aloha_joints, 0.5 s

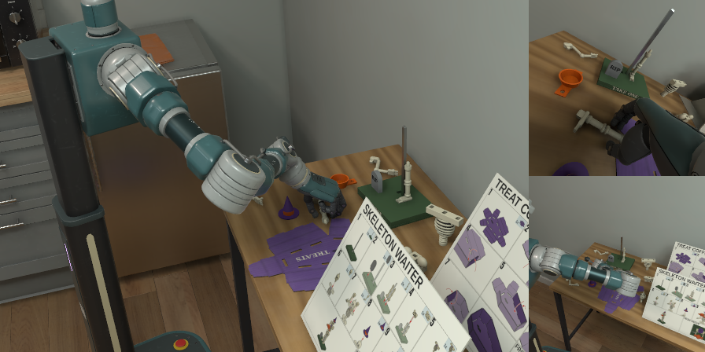R joints 25 71 -62 119 16 -58 94, 442 -276 836, 5 12 -99, 91 -41 0, 26, tips 15 26 124, 24 67 125, 6 68 125, -10 40 66, -22 39 60. Torso joints 758. Base. Camera -353 -1643 1903, 36 78 -51, 88 -47 -8
[0.443, 1.242, -1.083, 2.084, 0.274, -1.020, 1.642, 0.28, 0.015, 0.026, 0.124, 0.024, 0.067, 0.125, 0.006, 0.068, 0.125, -0.010, 0.040, 0.066, -0.022, 0.039, 0.060, 0.758, 0.000, 0.000, 0.000]

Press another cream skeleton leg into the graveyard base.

[0.442, 1.242, -1.084, 2.083, 0.275, -1.020, 1.642, 0.14, 0.015, 0.031, 0.124, 0.024, 0.057, 0.125, 0.006, 0.060, 0.126, -0.010, 0.040, 0.066, -0.021, 0.039, 0.060, 0.757, 0.000, 0.000, 0.000]
